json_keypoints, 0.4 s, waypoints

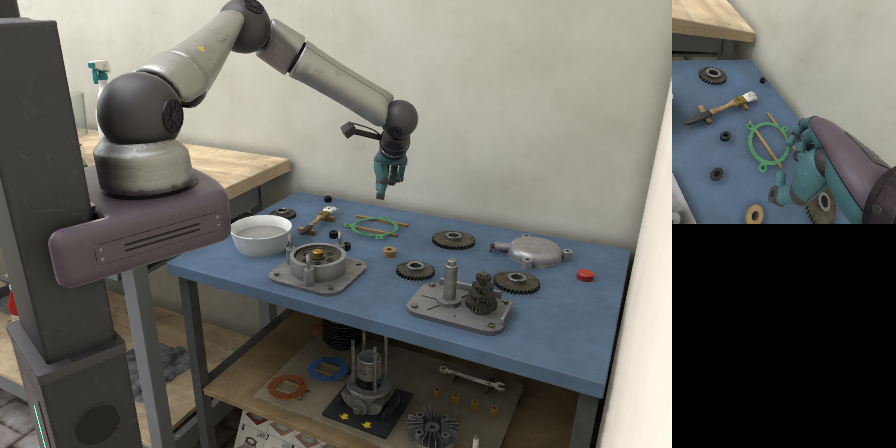R 640 98 120, -8 6 -99, 69 73 -1, 24, tips 17 19 106, 16 74 107, 6 43 74, -10 41 66, -21 39 59. Base. Camera -256 -797 572, 60 70 -38, 76 -65 -1
{"arm": {"points": [649.4, 90.6, 239.4, 624.7, 82.2, 120.2, 655.1, 114.5, 119.8], "thumb": [16.5, 19.0, 106.3], "index": [16.5, 73.8, 107.2], "middle": [5.7, 43.1, 74.1], "ring": [-9.6, 40.6, 65.8], "little": [-20.9, 38.7, 59.2]}, "base": [0.0, 0.0, 0.000]}

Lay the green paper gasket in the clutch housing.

{"arm": {"points": [653.4, 100.7, 156.8, 642.5, 81.5, 36.8, 664.7, 120.3, 36.9], "thumb": [16.9, 19.0, 105.9], "index": [16.3, 73.8, 107.6], "middle": [5.6, 43.1, 74.3], "ring": [-9.6, 40.8, 66.0], "little": [-20.7, 38.6, 59.3]}, "base": [0.0, 0.1, 0.000]}
